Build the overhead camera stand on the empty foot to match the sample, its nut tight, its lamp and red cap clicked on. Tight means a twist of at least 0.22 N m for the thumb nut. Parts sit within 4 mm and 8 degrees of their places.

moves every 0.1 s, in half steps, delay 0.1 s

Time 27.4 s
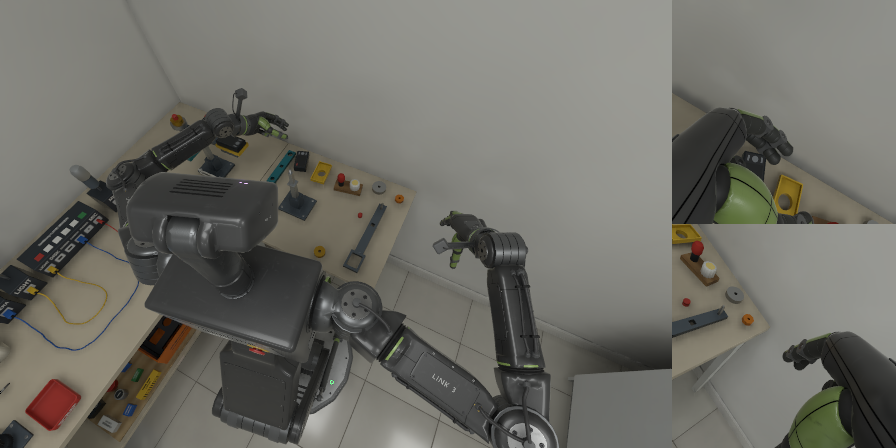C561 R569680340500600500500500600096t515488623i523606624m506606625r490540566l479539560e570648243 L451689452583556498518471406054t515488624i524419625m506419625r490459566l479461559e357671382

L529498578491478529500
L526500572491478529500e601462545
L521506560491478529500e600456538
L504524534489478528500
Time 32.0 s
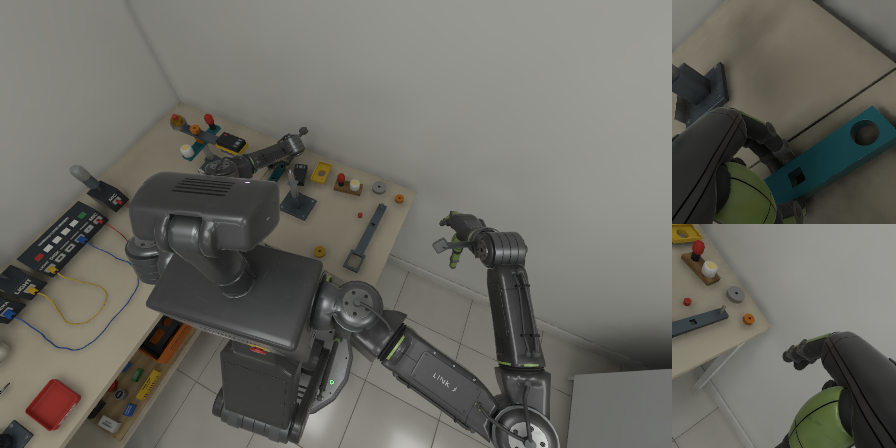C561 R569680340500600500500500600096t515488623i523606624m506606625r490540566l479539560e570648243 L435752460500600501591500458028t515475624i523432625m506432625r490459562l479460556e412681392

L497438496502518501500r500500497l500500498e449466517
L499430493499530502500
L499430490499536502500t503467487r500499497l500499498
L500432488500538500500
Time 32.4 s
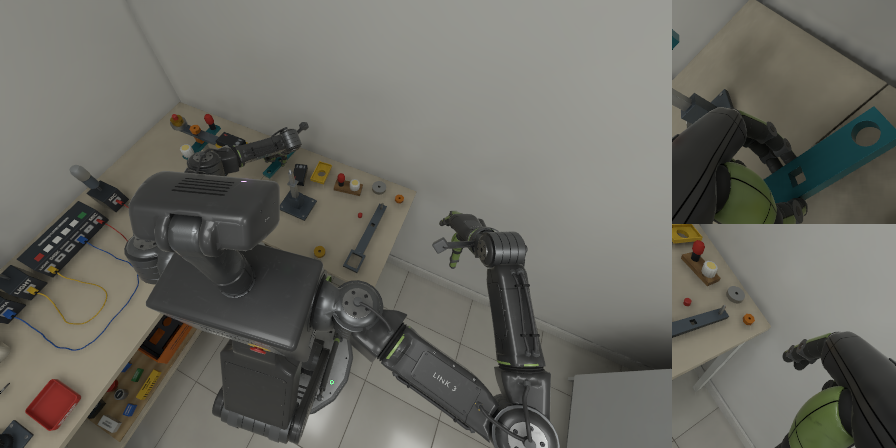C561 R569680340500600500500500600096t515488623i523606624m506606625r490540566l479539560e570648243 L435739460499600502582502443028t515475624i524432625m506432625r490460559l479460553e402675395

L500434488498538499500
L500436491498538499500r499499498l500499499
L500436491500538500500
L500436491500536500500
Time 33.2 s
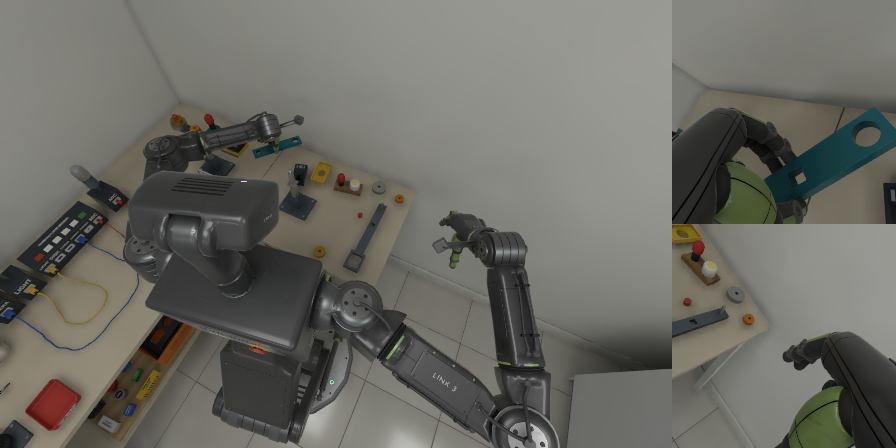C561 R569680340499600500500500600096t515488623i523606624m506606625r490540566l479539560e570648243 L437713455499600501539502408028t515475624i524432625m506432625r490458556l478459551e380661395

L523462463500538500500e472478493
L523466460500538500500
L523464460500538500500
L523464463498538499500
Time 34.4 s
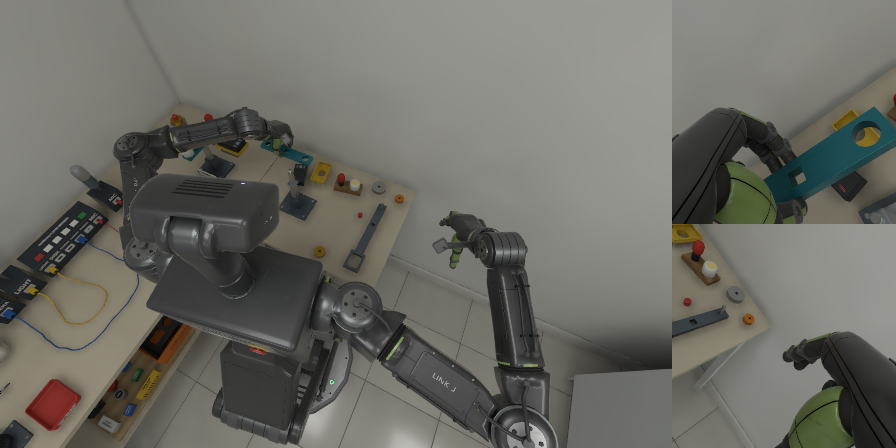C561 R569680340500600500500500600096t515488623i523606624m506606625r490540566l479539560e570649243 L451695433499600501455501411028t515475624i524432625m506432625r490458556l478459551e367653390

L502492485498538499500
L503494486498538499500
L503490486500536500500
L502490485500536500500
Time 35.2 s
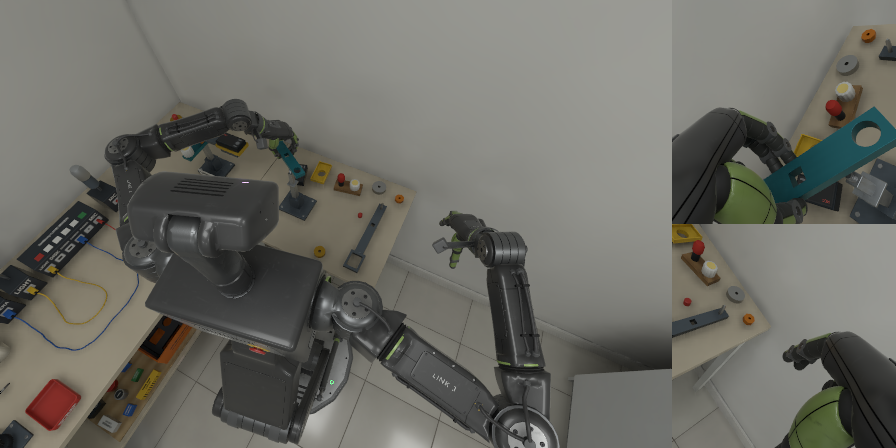C561 R569680340500600500500500600096t515488623i523606624m506606625r490540566l479539560e570648243 L453692428499600502414500449028t515475624i524432625m506432625r490458556l478459551e363653388

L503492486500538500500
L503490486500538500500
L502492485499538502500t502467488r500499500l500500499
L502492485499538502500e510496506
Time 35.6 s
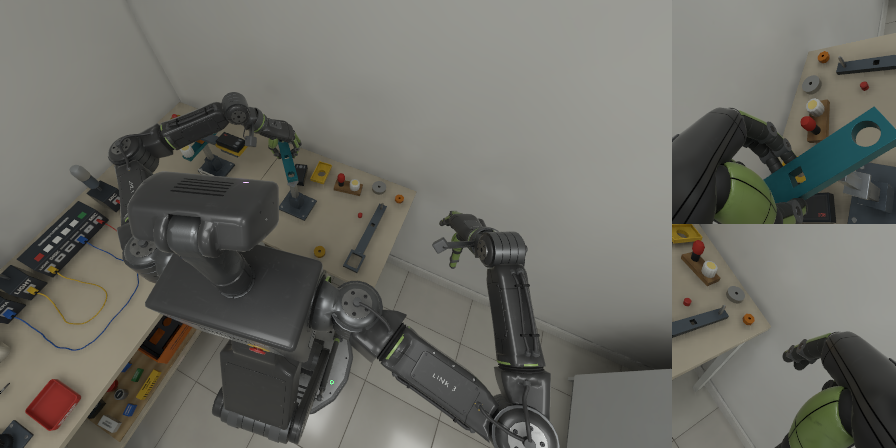C561 R569680340500600500500500600096t515488623i523606624m506606625r490540566l479539560e570648243 L454691425499600501403500475028t515475624i524432625m506432625r490458556l478459551e364654389

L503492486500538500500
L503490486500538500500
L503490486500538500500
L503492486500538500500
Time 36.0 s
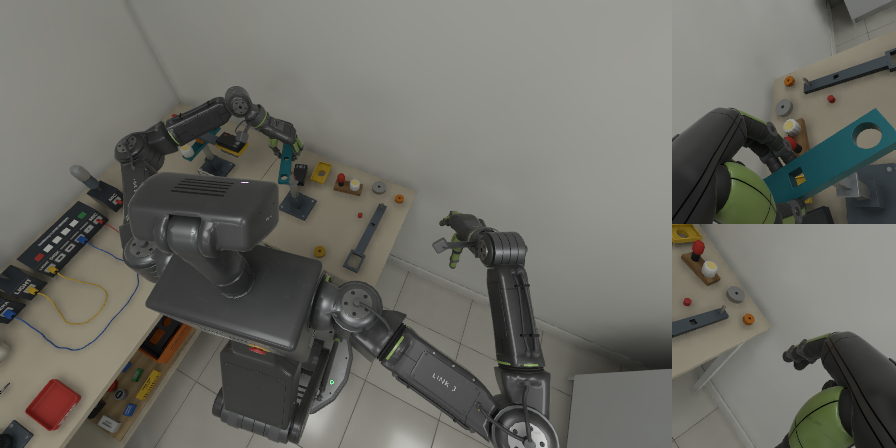C561 R569680340500600500500500600096t515488623i523606624m506606625r490540566l479539560e570648243 L455689422499600502400499503028t514475624i524432625m506432625r490457556l478459551e367654390

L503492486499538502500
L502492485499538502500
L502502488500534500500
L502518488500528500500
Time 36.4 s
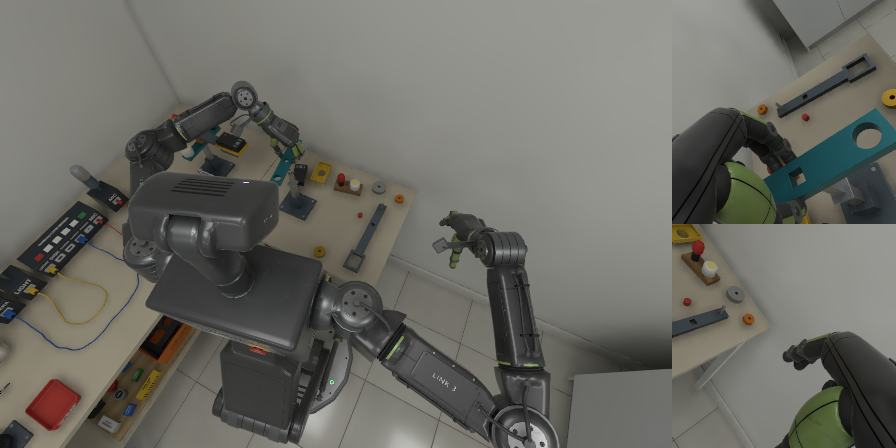C561 R569680340500600500500500600096t515488623i523606624m506606625r490540566l479539560e570648243 L456688420499600502405499532028t514475624i524432625m506432625r490457556l478459551e372655393

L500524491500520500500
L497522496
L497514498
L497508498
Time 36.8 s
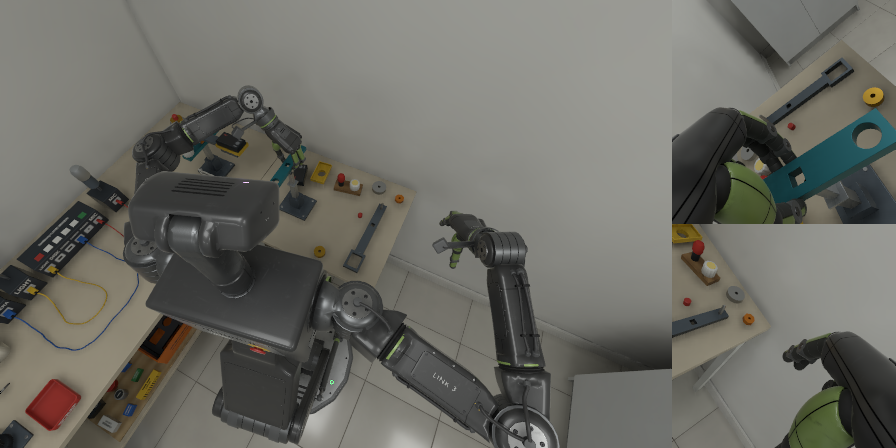C561 R569680340500600500500500600096t515488623i523606624m506606625r490540566l479539560e570648243 L457693418499600502410498543028t514475624i524432625m506432625r490457556l478459551e375658393

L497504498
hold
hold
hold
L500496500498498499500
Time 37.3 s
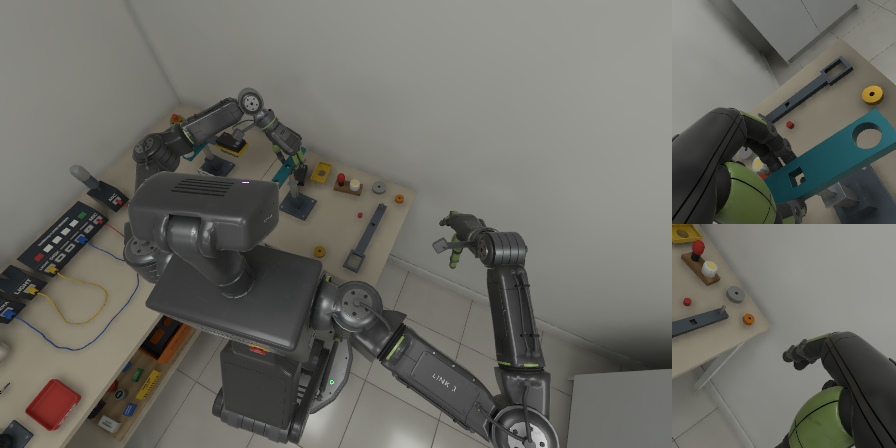C561 R569680340500600500500500600096t515488623i523606624m506606625r490540566l479539560e570648243 L457694418499600502409498542028t514475624i524432625m506432625r490457556l478459551e375659393

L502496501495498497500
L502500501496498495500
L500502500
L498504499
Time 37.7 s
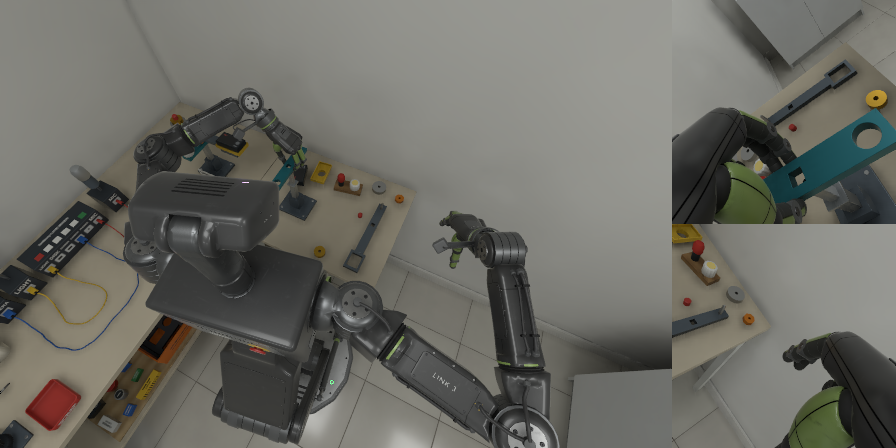C561 R569680340500600500500500600096t515488623i523606624m506606625r490540566l479539560e570648243 L458695419501600499409501541028t514475624i524432625m506432625r490457556l478459551e375660393

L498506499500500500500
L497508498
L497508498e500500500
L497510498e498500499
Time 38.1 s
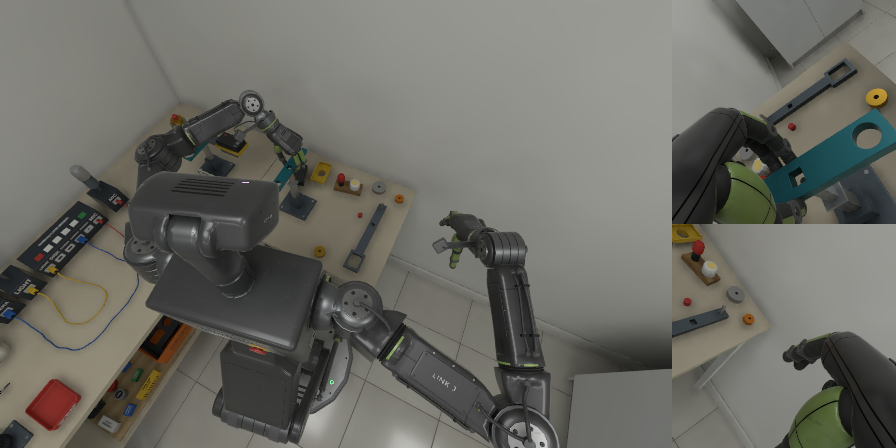C561 R569680340500600500500500600096t515488623i523606624m506606625r490540566l479539560e570648243 L458696419501600499409501541028t514475624i524432625m506432625r490457556l478459551e375660393

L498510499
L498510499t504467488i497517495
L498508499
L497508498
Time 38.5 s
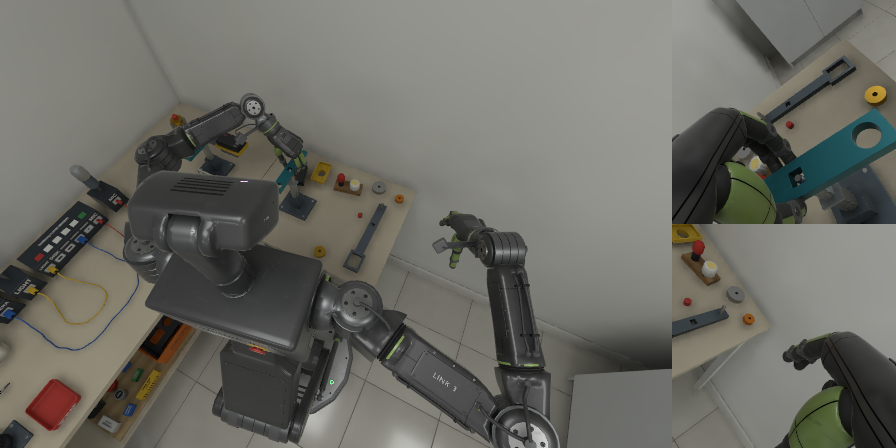C561 R569680340500600500500500600096t515488623i523606624m506606625r490540566l479539560e570648243 L458699419501600499409501541028t514475624i523432625m506432625r490457556l478459551e375661393

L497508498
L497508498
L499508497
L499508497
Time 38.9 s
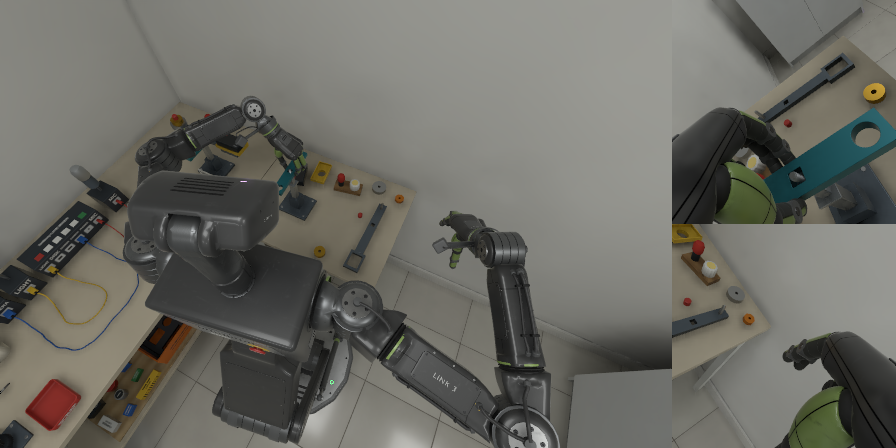C561 R569680340500600500500500600096t515488623i523606624m506606625r490540566l479539560e570648243 L458701419501600499409501541028t515475624i523432625m506432625r490457556l478459551e375662393

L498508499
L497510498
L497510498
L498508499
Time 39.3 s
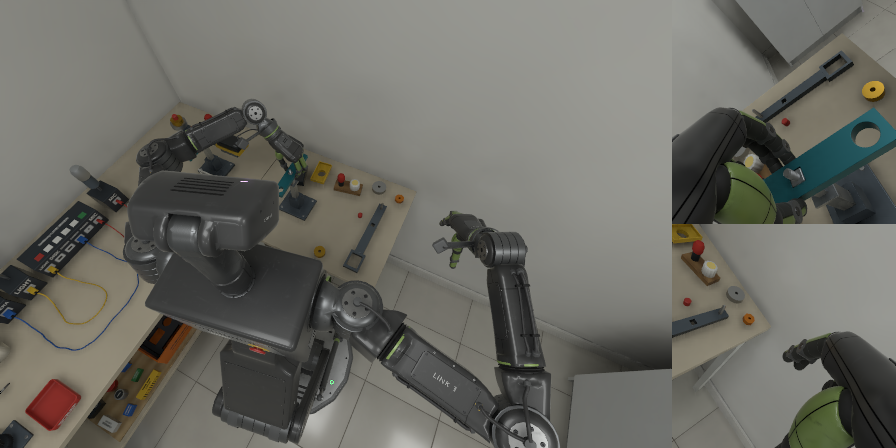C561 R569680340500600500500500600096t515488623i523606624m506606625r490540566l479539560e570648243 L458704419501600499409501541028t515475624i523432625m506432625r490457556l478459551e375663393

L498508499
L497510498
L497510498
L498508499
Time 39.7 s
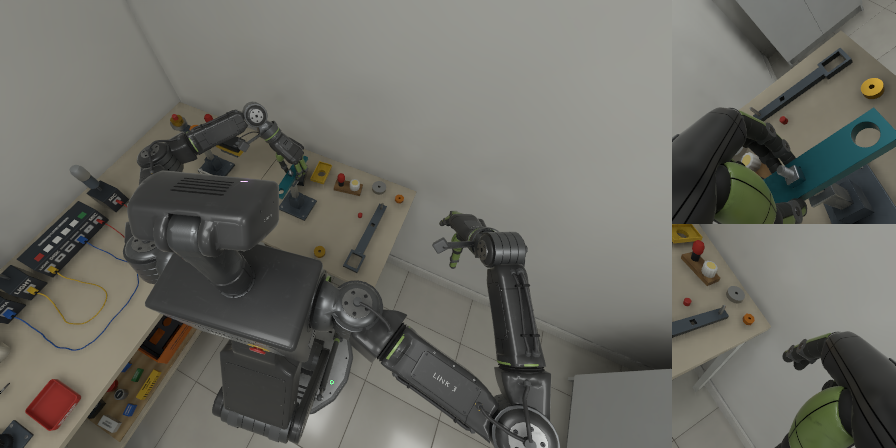C561 R569680340500600500500500600096t515488623i523606624m506606625r490540566l479539560e570648243 L458706419501600499409501541028t515475624i523432625m506432625r490457556l478459551e375665392

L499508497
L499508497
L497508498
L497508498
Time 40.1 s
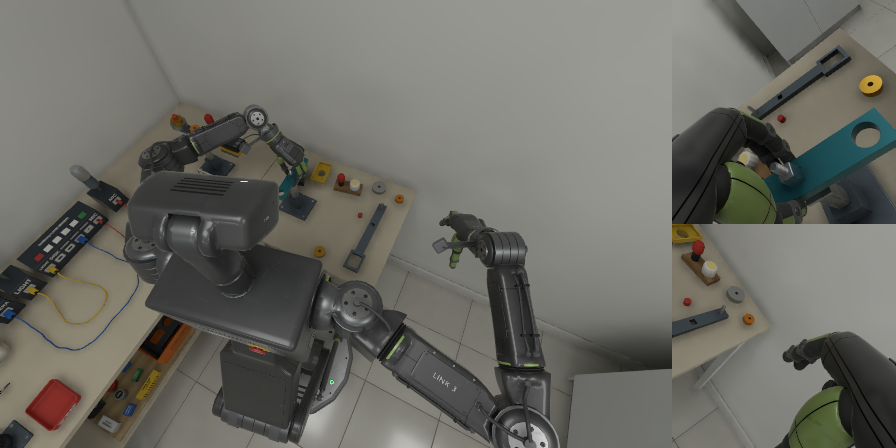C561 R569680340500600500500500600096t515488623i523606624m506606625r490540566l479539560e570648243 L458709419501600499409501541028t514475624i523432625m506432625r490457556l478459551e375666392

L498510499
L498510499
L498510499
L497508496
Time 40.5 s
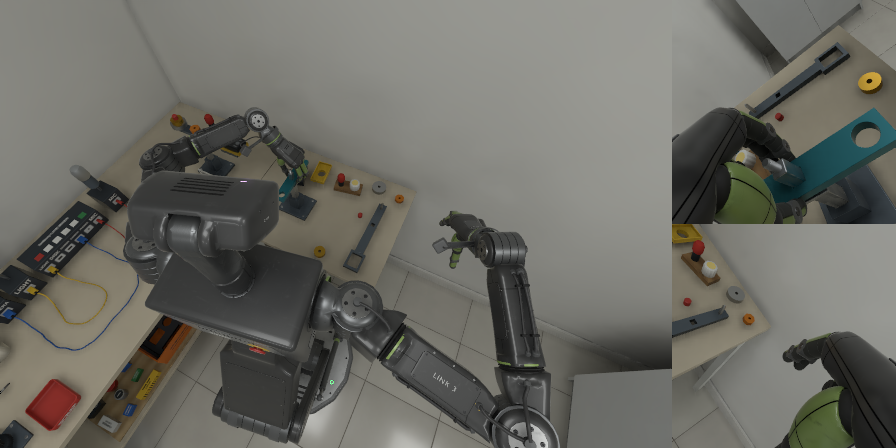C561 R569680340500600500500500600096t515488623i523606624m506606625r490540566l479539560e570648243 L458711419501600499409501541028t514475624i523432625m506432625r490457556l478459551e375667392

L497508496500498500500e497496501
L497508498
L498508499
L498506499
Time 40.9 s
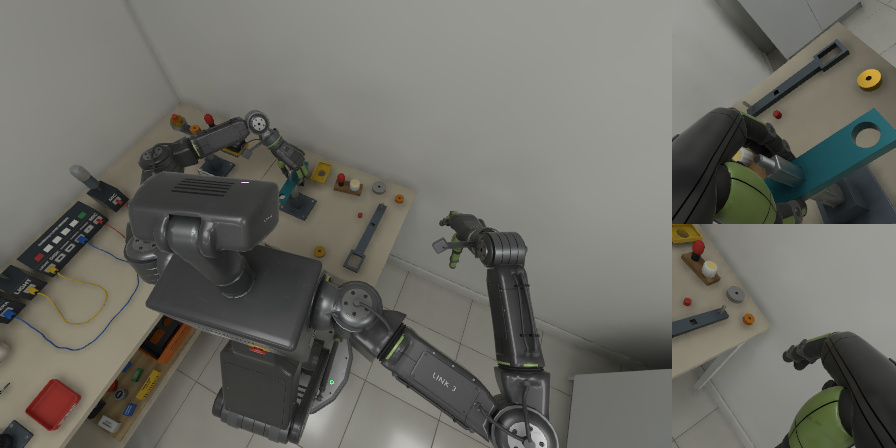C561 R569680340500600500500500600096t515488623i523606624m506606625r490540566l479539560e570649243 L458713419501600499408501540028t514475624i523432625m506432625r490457556l478459551e375667392

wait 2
Lt502476493i499512497m500512496
Lt500493499i500504499m500504499
Lt500501500i500499500m500499500
Lt500503500i500496500m500497500
Lt500505499i500494500m500494500
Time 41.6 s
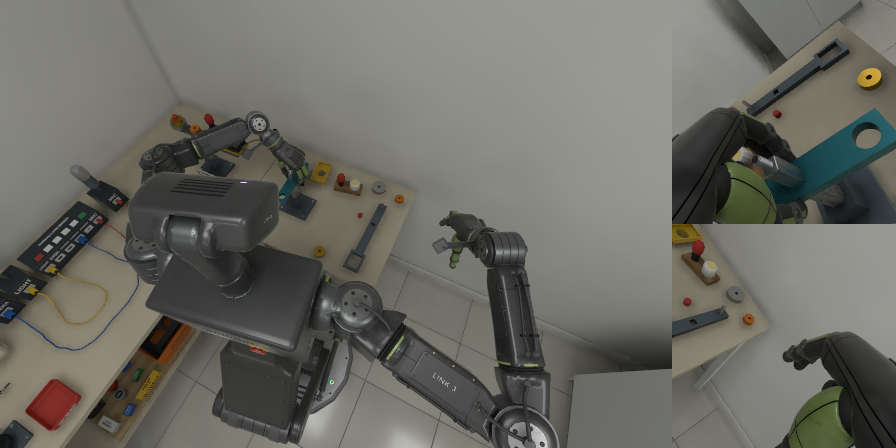C561 R569680340500600500500500600096t515488623i523606624m506606625r490540566l479539560e570649243 L458714419501600499408501540030t514477624i523432625m506432625r490457556l478459551e375667392

Lt501509499i500490500m500489500r500502504l500501501
Lt501507500i500494500m500493500r500501504l501502505
Lt501503500i501497500r500501507l501501504
L496494495500498500500r500501505l501501506
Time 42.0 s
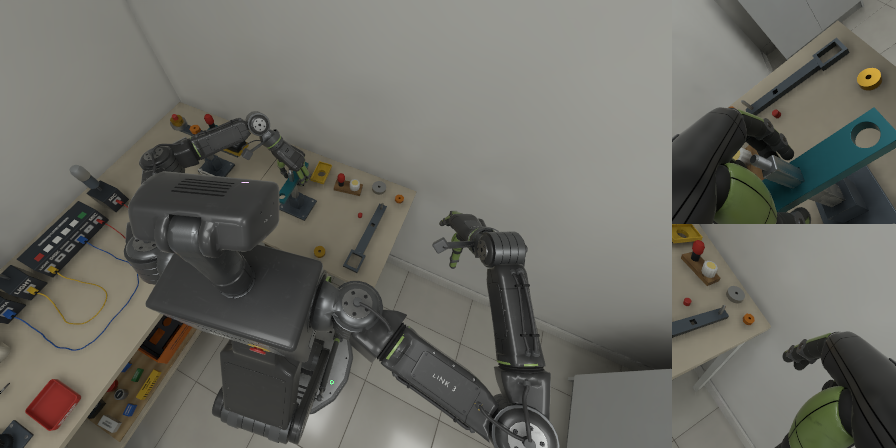C561 R569680340500600500500500600096t515488623i523606624m506606625r490540566l479539560e570649243 L458714419501600499408501540048t515485624i523422625m506422625r490459559l478460552e375668392

L492478489500494500500t500499500r500501505
L487458479500488500500r500500502l500500504
L477448459500478500500r500500502
L468448443500468500500
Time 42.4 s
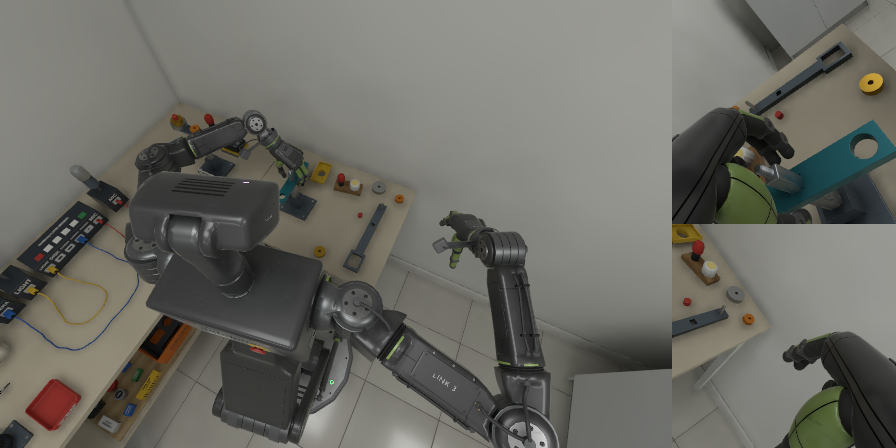C561 R569680340500600500500500600096t515488623i523606624m506606625r490540566l479539560e570649243 L457710416501600499407501536048t515485624i524422625m506422625r490460565l478461558e371666391

L464450434500464500500
L465454437500464500500
L465460444498464499500
L465474455498464499500
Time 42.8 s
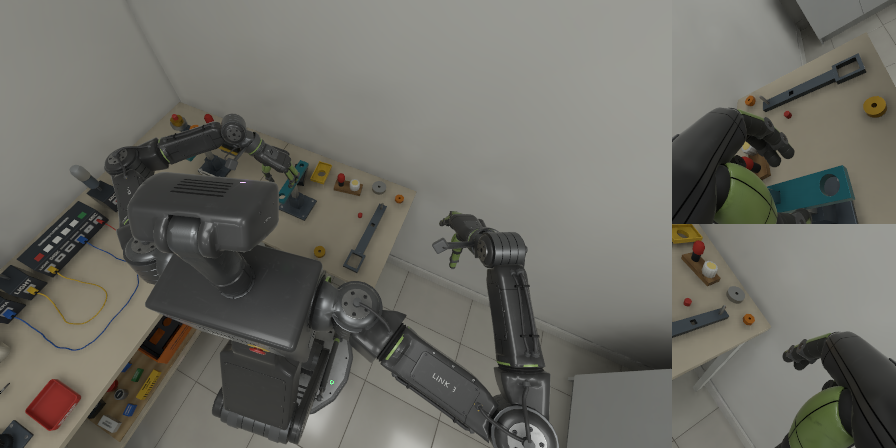C561 R569680340500600500500500600096t515488623i523606624m506606625r490540566l479539560e570649243 L450699404501600500401501511048t515485624i524422625m506422625r490460566l478461560e357660384

L464502482498464499500e456486464
L461530508497464501500
L460550526499464502500
L462560536500464500500
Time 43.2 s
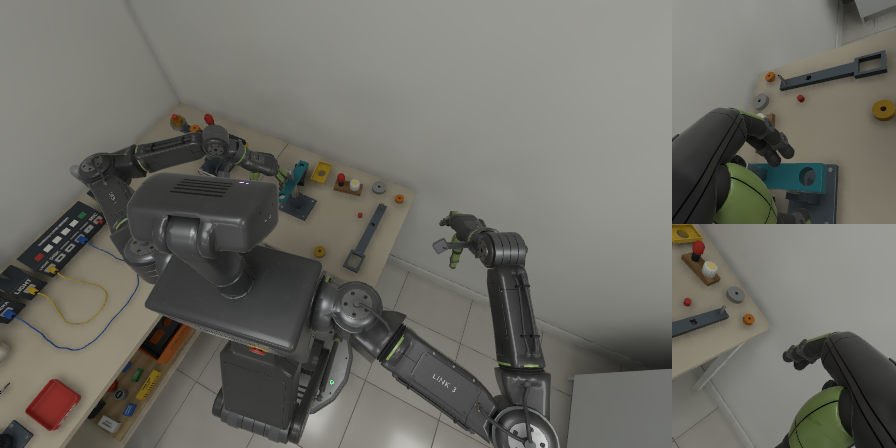C561 R569680340500600500500500600096t515488623i523606624m506606625r490540566l479539560e570648243 L442699399501600499401501484048t515485624i524422625m506422625r490460566l478461560e346658376

L462562538500464500500
L461562538500464500500
L461562538500464500500
L461560538500464500500
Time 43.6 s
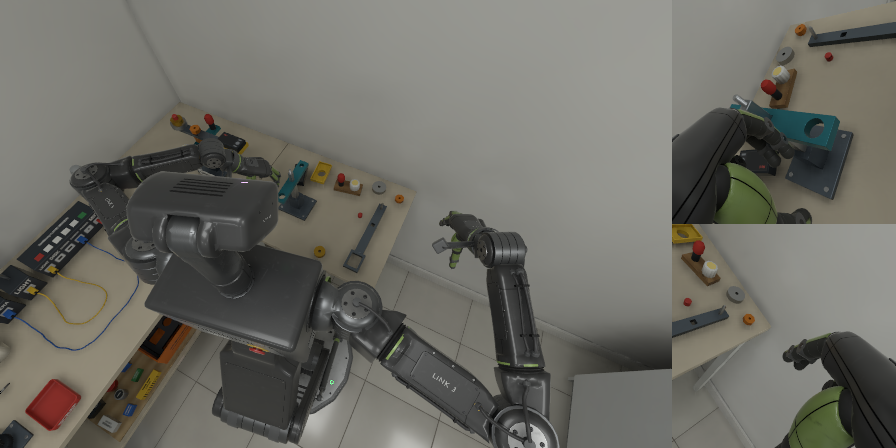C561 R569680340500600500500500600096t515488623i523606624m506606625r490540566l479539560e570648243 L434713407501600499409501458048t515485624i524422625m506422625r490460566l478461560e342661371

L462560538500464500500
L462562538499464502500
L462562538501464503500
L463560537502464501500
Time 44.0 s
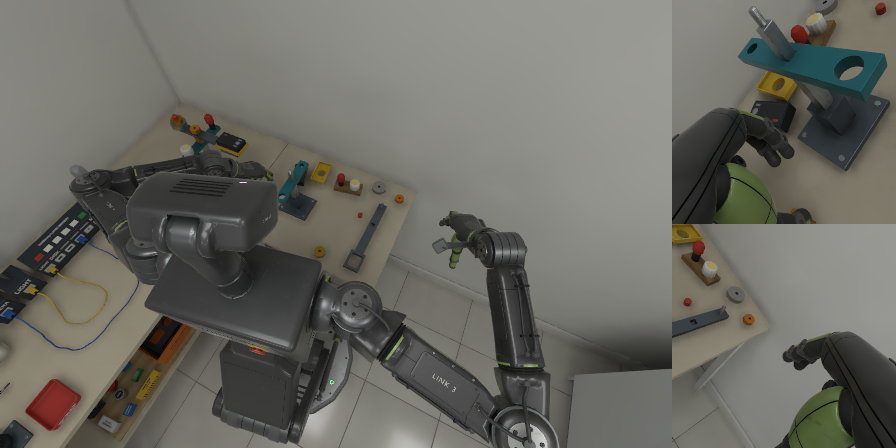C561 R569680340500600500500500600096t515488623i523606624m506606625r490540566l479539560e570648243 L426726416501600499424500435048t515485624i524422625m506422625r490460566l478461560e340665368

L463558537500464500500
L466550532500464500500e506518501
L479522518502464501500e505510503
L490498506502466501500
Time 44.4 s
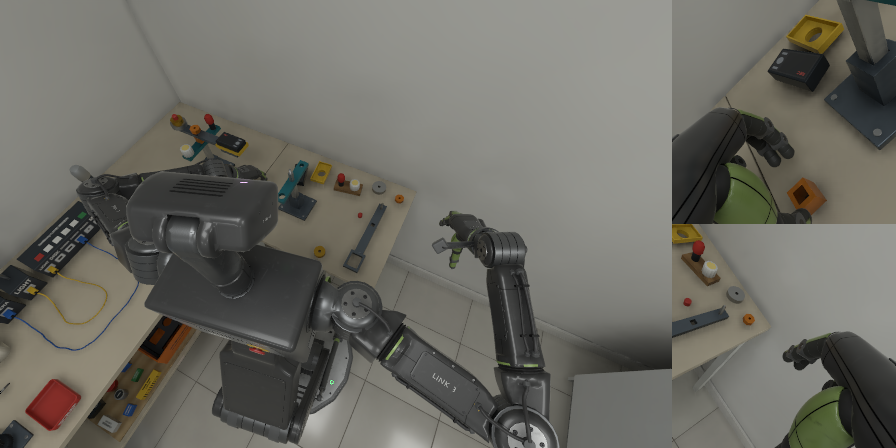C561 R569680340500600500500500600096t515488623i523606624m506606625r490540566l479539560e570648243 L418739424501600499444499417048t515485624i524422625m506422625r490460566l478461560e341670368

L497492496500476500500
L502494492500486500500
L503496495500492500500
hold
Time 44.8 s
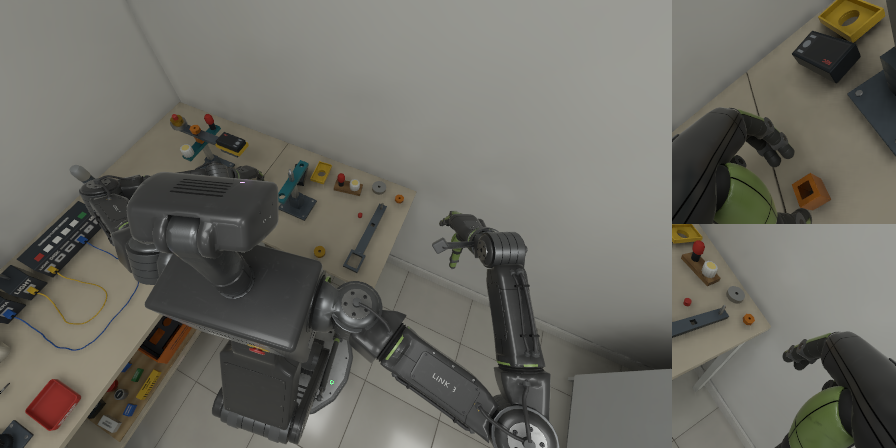C561 R569680340500600500500500600096t515488623i523606624m506606625r490540566l479539560e570648243 L417739424501600499460500408048t515485624i524422625m506422625r490460566l478461560e341671368

hold
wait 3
L501500498
hold
hold
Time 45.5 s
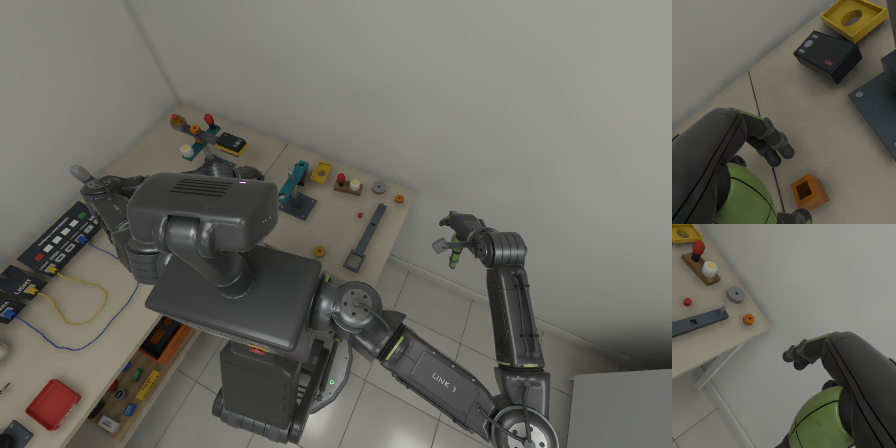C561 R569680340500600500500500600096t515488623i523606624m506606625r490540566l479539560e570648243 L418739424501600499462500408048t515485624i524422625m506422625r490460566l478461560e342671368

L498502499t500499500i500501500m500501500
L496516500502502501500t500495500i500505500m500504500
L493532501503504502500m500504500
L495540502i500505500m500504500
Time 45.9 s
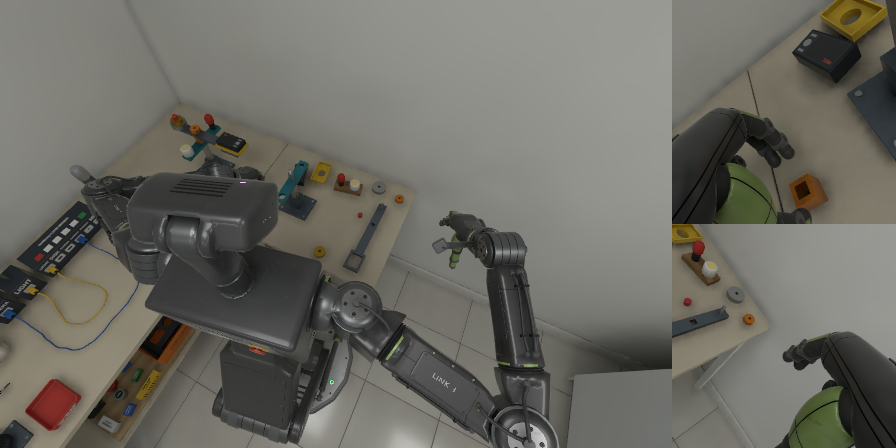C561 R569680340500600500500500600096t515488623i523606624m506606625r490540566l479539560e570648243 L417740424501600500461500408045t515484624i524424625m506423625r490460566l478461560e342672368

L497538501t500496500i500505500m500504500
L498528499i500505500m500504500
L498516499t500497500i500505500m500504500
L500506500501500498500t500497500i500505500m500504500
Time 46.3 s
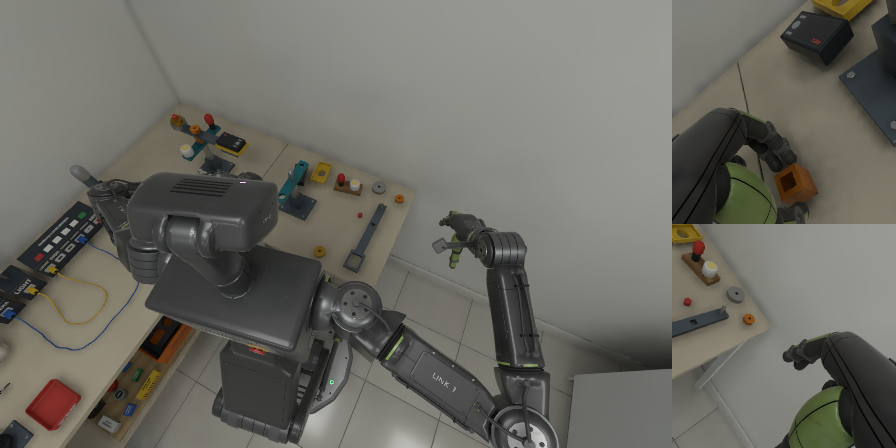C561 R569680340500600500500500600096t515488623i523606624m506606625r490540566l479539560e570648243 L417748424500600501460501408034t515478624i524431625m506429625r490460566l478461560e343675368

L500500500t500497500i500505500m500504500
Lt500497500i500505500m500504500
Lt500497500i500505500m500504500
Lt500501500i499500500m500504500
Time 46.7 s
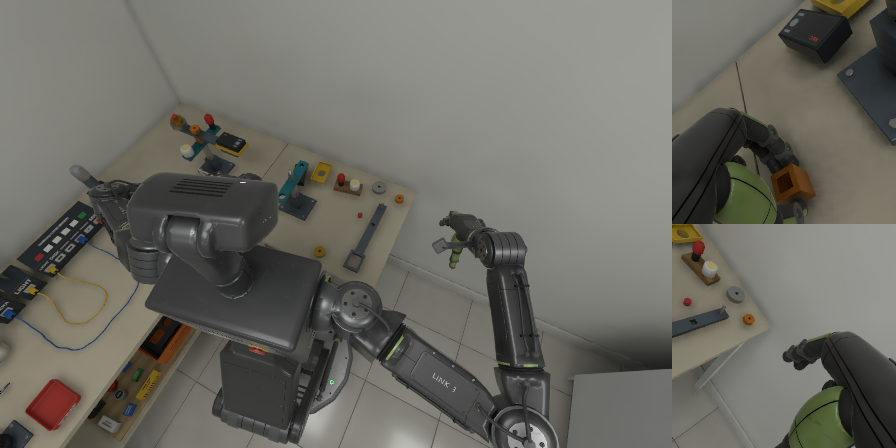C561 R569680340500600500500500600096t515488623i523606624m506606625r490540566l479539560e570648243 L417749424501600501460501408025t515476624i524436625m506434625r490460566l478461560e343676368

Lm500504500
Li500499500m500504500
Lt500493499i500504499m500502499
Lt501479495i499511497m500507497r500500497l501500498
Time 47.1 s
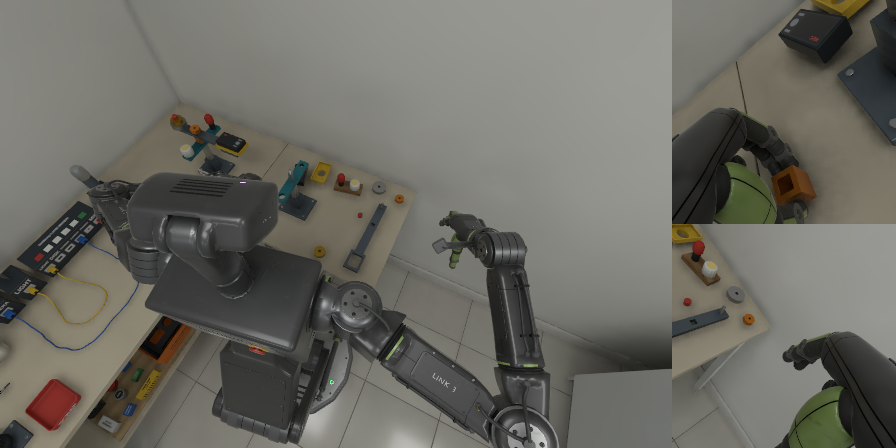C561 R569680340500600500500500600096t515488623i523606624m506606625r490540566l479539560e570648243 L417749424501600501460501408025t515477624i523437626m506438625r490460566l478461560e343676368

Lt503467489i498516494m500512494
Lt504466487i497517494m499515493r500500497l501500497
Lt504466486i497518493m499516492r500500497
Li497519493m499517492r500500497l501500498
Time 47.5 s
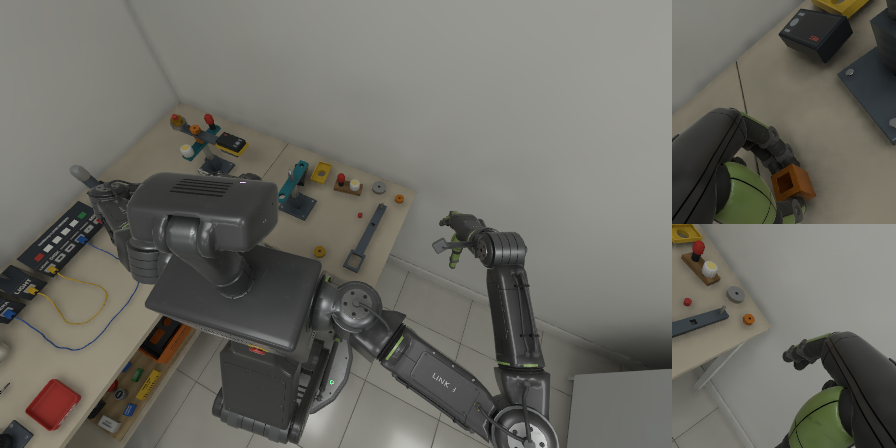C561 R569680340500600500500500600096t515488623i523606624m506606625r490540566l479539560e570648243 L417749424501600501460501408020t515473624i524438625m506438625r490460563l479460557e343676368

L500496500t504467487r500500497l501499498
L504476497r500500497l500500498
L511448497500498500500
L527422492t504466486r500499497l500500498
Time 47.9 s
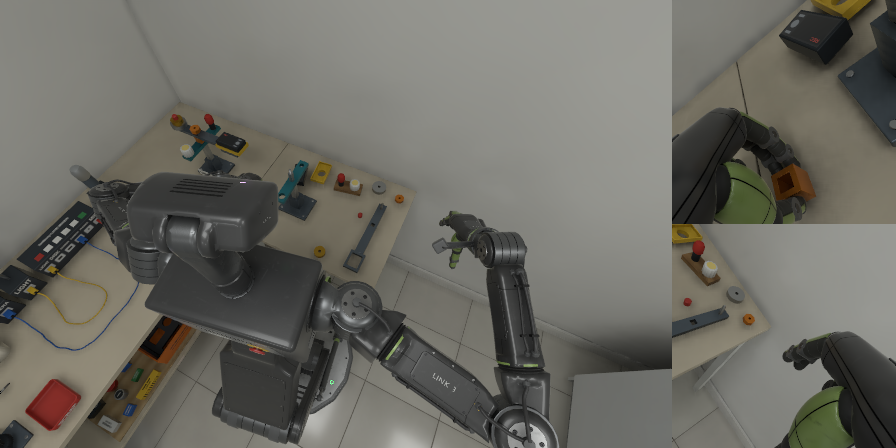C561 R569680340500600500500500600096t515488623i523606624m506606625r490540566l479539560e570648243 L417748424501600501460501408020t515473624i524439626m506438625r490460560l479460554e343675368

L542408487e509474521
L552402485500502500500
L553402486r500499499l500499499
L553402488500502500500
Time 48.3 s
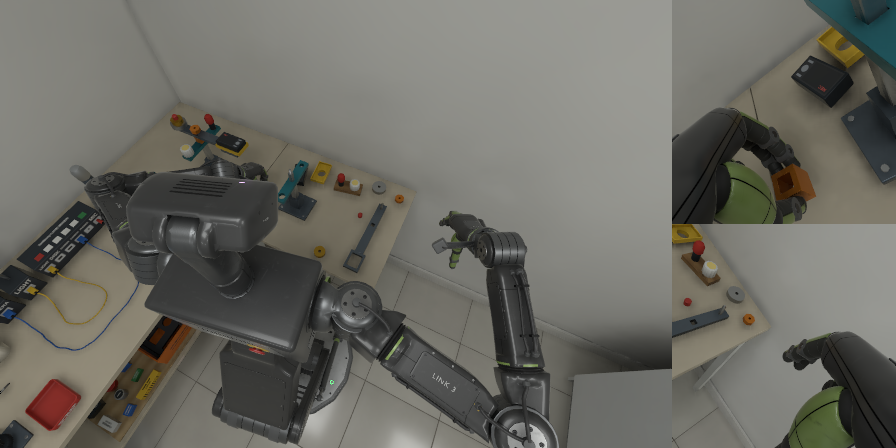C561 R569680340500600500500500600096t515488623i523606624m506606625r490540566l479539560e570648243 L425729422501600501461502408020t515473624i524439626m507438625r490459557l479460553e345670372

L551400492500502500500
L552402493r499499499l500499499
L558406491500502500500e551466547
L565410491
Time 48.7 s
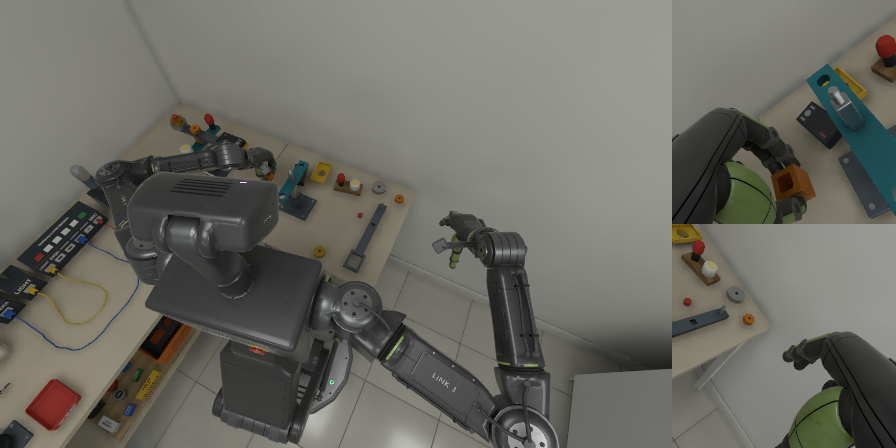C561 R569680340500600500500500600096t515488623i523606624m506606625r490540566l479539560e570648243 L437708420501600501460502409020t515473624i524439626m507438625r490458557l478459552e352666380

L568414490500502500500
L563436490
L554462489500502500500
L532488493
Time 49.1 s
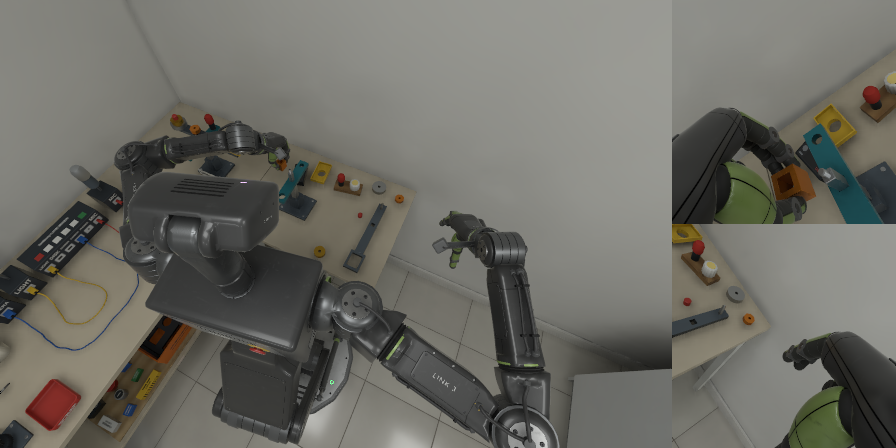C561 R569680340500600500500500600096t515488623i523606624m506606625r490540566l479539560e570648243 L452691418501600501458501409020t515473624i524439626m507438625r490458556l478458551e366659390

L508504498
L496512500
R497496498 L496508500
hold
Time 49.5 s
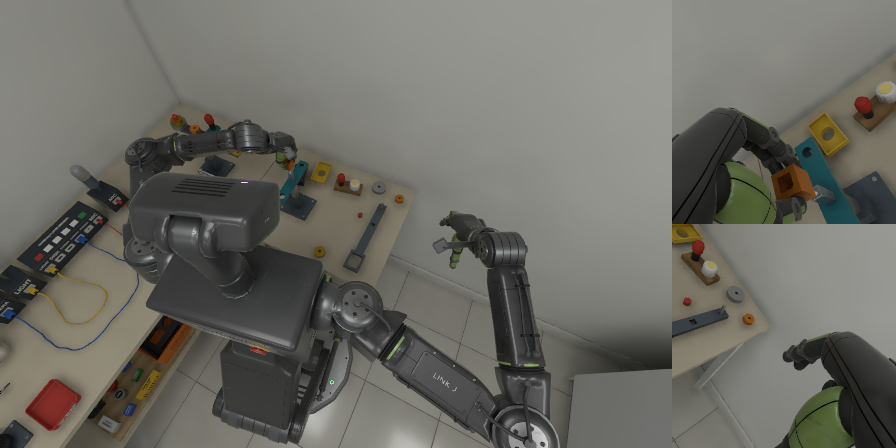C561 R569680340500600500500500600096t515488623i523606624m506606625r490540566l479539560e570649243 L456691417501600501458501409020t515473624i524439626m507438625r490458556l478458551e370659391

L499500497
hold
hold
hold
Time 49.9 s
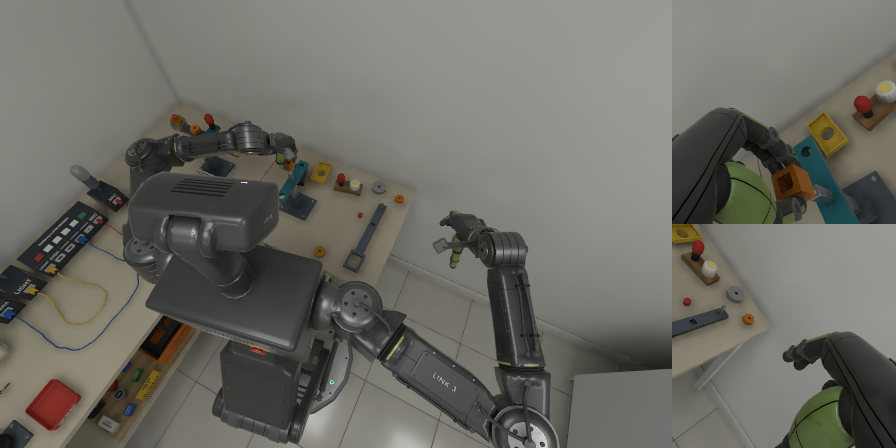C561 R569680340500600500500500600096t515488623i523606624m506606625r490540566l479539560e570649243 L456691417501600501458501409020t515473624i524439626m507438625r490458556l478458551e370660391

hold
hold
L494496499
hold
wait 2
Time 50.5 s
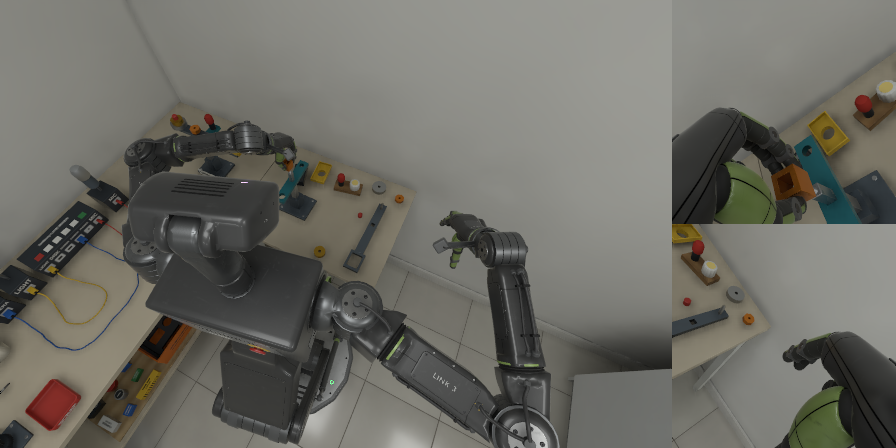C561 R569680340500600500500500600096t515488623i523606624m506606625r490540566l479539560e570649243 L456691417501600501458501409020t515473624i524439626m507438625r490458556l478458551e370660391

L499498497500498500500
L504500497501494498500
L505502496501492498500
Lt505466486
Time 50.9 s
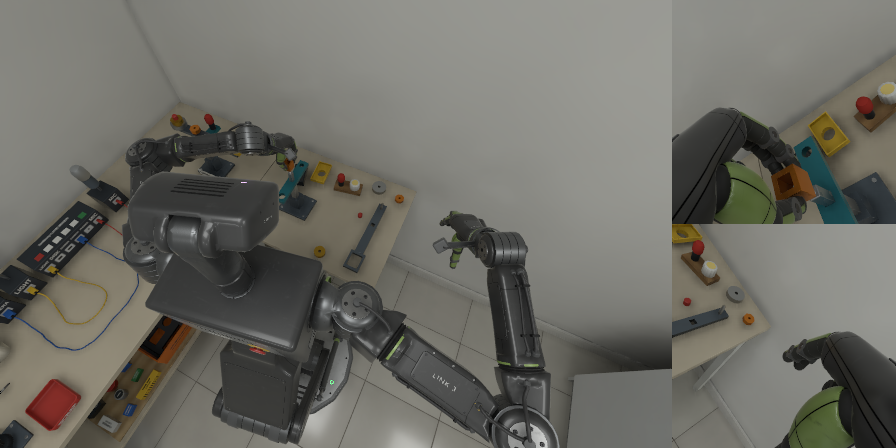C561 R569680340500600500500500600096t515488623i523606624m506606625r490540566l479539560e570649243 L456692417502600501460502408020t515473624i524439626m507438625r490458556l478458551e370660392

L498504499
L497508498
L497510498
L497510498
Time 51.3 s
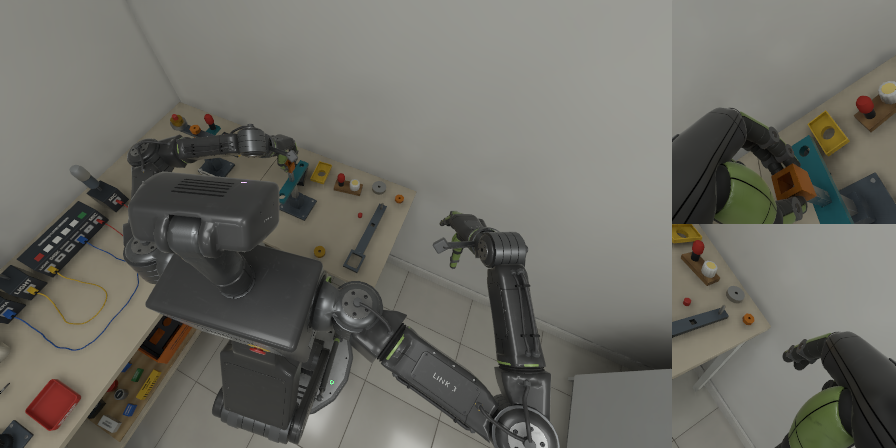C561 R569680340500600500500500600096t515488623i523606624m506606625r490540566l479539560e570649243 L457693417501600502461502408020t516473624i524439626m506438625r490458556l478458551e371660392

L498510499
L498508499
L497508498
L497508498
